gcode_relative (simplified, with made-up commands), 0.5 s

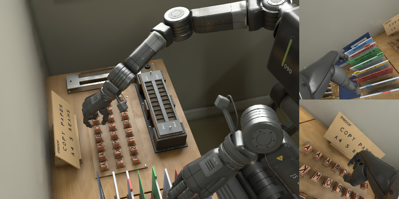R 676 -235 58, 0 0 -100, 99 -13 0, 18, tips 14 23 124, 15 70 125, 6 44 74, -10 40 66, -21 39 60. L 551 230 324, -1 0 -100, -100 0 1, 96, tips 15 12 123, 21 -106 124, 4 -106 125, -13 -107 122, -28 -104 102. Base. Camera 777 508 1015, -25 -61 -75, -93 37 1

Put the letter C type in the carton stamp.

T1 G91 G1 X-0.7 Y-5.1 Z-12.5 A0.4 B-0.1 C-1.2 S13.3
T1 M100 (thumb) 0.9 4.9 -0.5
T1 M100 (index) 1.1 -5.2 0.0
T1 M100 (middle) 0.1 0.3 -1.3
T2 G91 G1 X0.0 Y0.3 Z0.0
